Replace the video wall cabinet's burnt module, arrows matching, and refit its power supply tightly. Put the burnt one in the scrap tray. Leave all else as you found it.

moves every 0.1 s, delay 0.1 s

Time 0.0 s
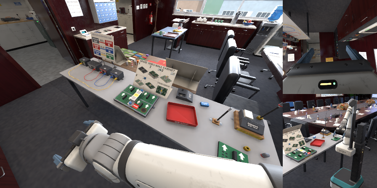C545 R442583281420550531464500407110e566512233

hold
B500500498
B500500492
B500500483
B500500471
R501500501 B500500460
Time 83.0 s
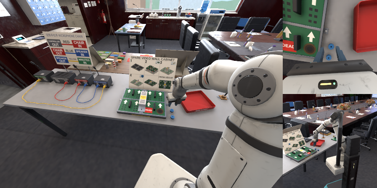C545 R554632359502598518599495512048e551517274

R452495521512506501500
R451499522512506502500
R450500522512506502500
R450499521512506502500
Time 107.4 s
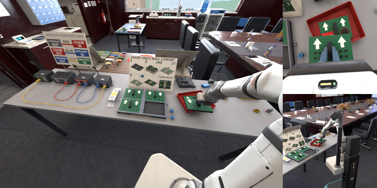C545 R595626358506591541599499487014e563515266

R445499505503499501500
R445499504503500501500
R445498503503500500500
R445498502504500500500
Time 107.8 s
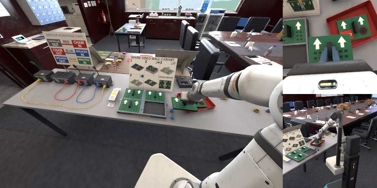C545 R571626359507590544599499487014e555514263

R445499502504500500500
R444499502504499500500
R444499502504499500500
R445500501504500500500
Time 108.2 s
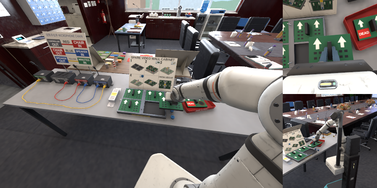C545 R548626360508587549599498488014e549514262

R449508501504500500500
R457517501503500501500
R474524501502500501500
R490524500
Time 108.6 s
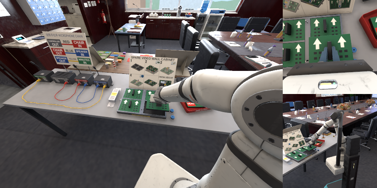C545 R528631361508584553599499487014e542516268

R498518499
R500510499
hold
hold
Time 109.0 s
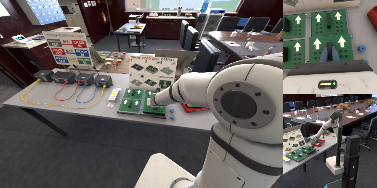C545 R527637360508584554599499487014e541517272

hold
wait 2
R500501500
R501503500
R501504500
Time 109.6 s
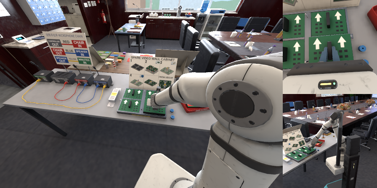C545 R527638361508584554599499487014e540517273

R501504499
R500504499
R500504499
R500504500
